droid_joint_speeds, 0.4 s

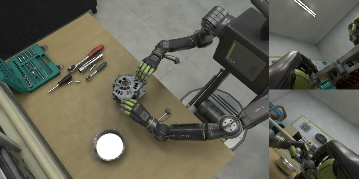R joints -22 14 26 129 95 -33 -73, 417 -278 884, 86 22 -47, 40 28 87, 15, tips 15 32 124, 19 65 125, 4 59 125, -12 53 120, -28 59 110. L joints 64 -9 -96 34 42 49 36, 561 -249 881, 24 -92 -30, -10 28 -95, 9, tips 15 -33 123, 21 -56 125, 3 -57 124, -12 -54 121, -28 -56 109. Torso joints 329. Camera 855 181 1968, -30 -37 -88, -76 65 -1

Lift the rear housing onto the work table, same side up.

[0.00, -0.04, 0.02, -0.04, 0.10, 0.00, 0.04, 1.00, -0.002, -0.004, 0.002, 0.000, 0.000, 0.000, 0.000, 0.000, 0.000, 0.000, 0.000, 0.000, 0.000, 0.000, 0.000, 0.08, 0.11, -0.02, 0.25, -0.01, -0.26, -0.01, 1.00, 0.000, 0.000, 0.000, 0.000, 0.000, 0.000, 0.000, 0.000, 0.000, 0.000, 0.000, 0.000, 0.000, 0.000, 0.000, 0.000]
